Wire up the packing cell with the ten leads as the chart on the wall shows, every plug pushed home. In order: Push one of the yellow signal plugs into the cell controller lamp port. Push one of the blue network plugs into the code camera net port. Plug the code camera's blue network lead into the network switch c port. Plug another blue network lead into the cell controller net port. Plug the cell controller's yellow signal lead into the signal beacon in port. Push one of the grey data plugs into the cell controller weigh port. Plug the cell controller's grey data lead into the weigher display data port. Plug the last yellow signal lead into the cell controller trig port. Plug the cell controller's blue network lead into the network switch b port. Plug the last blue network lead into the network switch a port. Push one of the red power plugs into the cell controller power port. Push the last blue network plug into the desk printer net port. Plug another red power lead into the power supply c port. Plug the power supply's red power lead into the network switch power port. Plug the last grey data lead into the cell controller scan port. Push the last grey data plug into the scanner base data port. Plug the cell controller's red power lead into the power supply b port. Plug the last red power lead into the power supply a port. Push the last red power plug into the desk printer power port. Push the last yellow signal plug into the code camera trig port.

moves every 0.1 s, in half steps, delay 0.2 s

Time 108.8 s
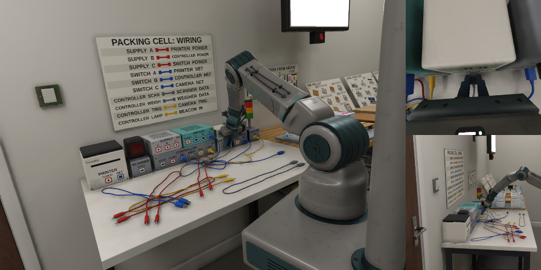C515 R520597557476588540585499553015e532501458

R501500498500500500500
R501500496
hold
R503500497
hold
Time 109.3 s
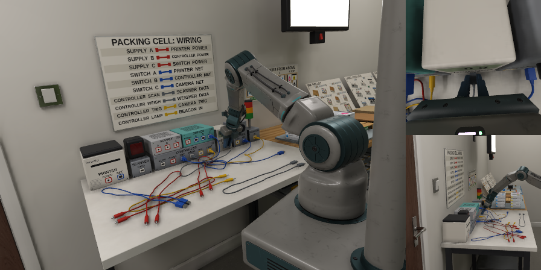C515 R520597557476588540585499553015e532500458

hold
R501500496498502499511
hold
R501500498
hold
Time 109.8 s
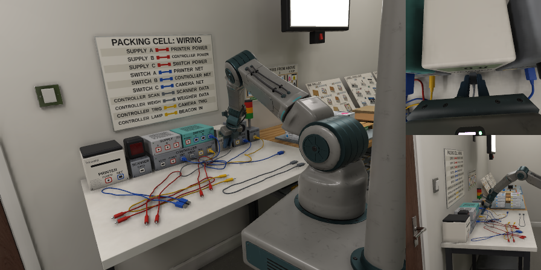C515 R521598556476588540585499552026e532500458

hold
hold
R504486495
R507472486
R511456466500508500500
R510450446500520500496e479442443
